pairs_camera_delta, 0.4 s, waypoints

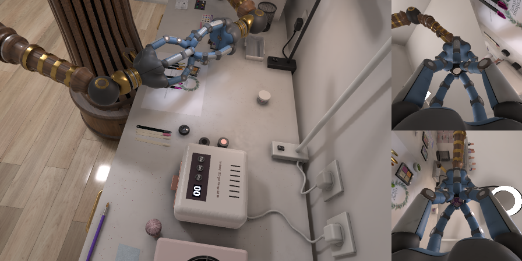R -28 -244 790, 80 -48 37, 47 10 -88, 28, tips 0 -25 179, 25 -3 178, 3 23 178, -23 2 177. L -5 -259 801, -79 48 -37, -6 55 83, 28, tips 0 24 178, 25 -1 179, -1 -24 178, -22 1 179. Camera 1442, 7 -54 -84

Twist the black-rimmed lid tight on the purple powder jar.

R: position x=+1 y=-2 z=+1 rotation rx=+0.1 ry=-0.1 rz=-0.2 grip=-15 thumb thumb_x=+0 thumb_y=+11 thumb_z=-5 index index_x=-15 index_y=+0 index_z=-8 middle middle_x=-2 middle_y=-16 middle_z=-8 ring ring_x=+14 ring_y=+0 ring_z=-7 | L: position x=-2 y=+2 z=+0 rotation rx=-0.7 ry=+0.4 rz=-0.3 grip=+13 thumb thumb_x=+0 thumb_y=+8 thumb_z=+0 index index_x=+6 index_y=+1 index_z=-1 middle middle_x=+0 middle_y=-8 middle_z=+0 ring ring_x=-9 ring_y=-1 ring_z=+0
